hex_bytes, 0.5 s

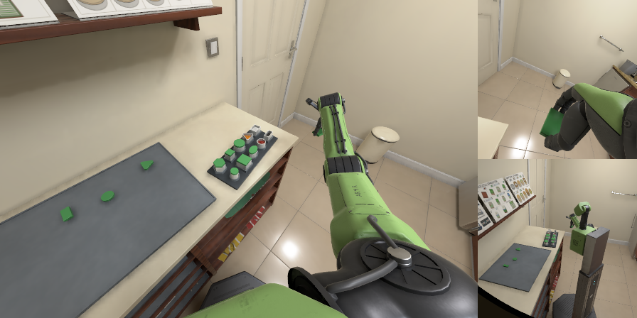R 403 494 630, -5 100 7, 83 0 56, 50, tips 16 12 124, 24 77 125, 6 77 125, -10 43 56. Base. Head -18 48. Camera 592, 0 74 67, 100 0 0

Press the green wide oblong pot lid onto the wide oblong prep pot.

80D7FF800800800800A338008008008008008008008008008008008007FE800B69800800
